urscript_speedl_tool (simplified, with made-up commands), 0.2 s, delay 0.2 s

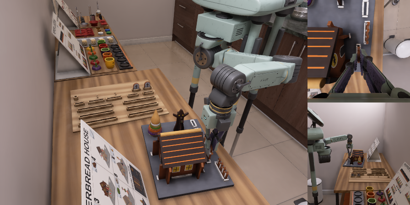R 207 526 499, 0 100 0, 98 0 20, 7. Base. Camera 618, 2 59 81, 100 -3 0

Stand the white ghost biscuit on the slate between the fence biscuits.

speedl(in_tool([0.003, 0.001, 0.032, 0.00, 0.00, 0.00]), a=5)
rq_move(238)
set_base([0.000, 0.000, 0.00])
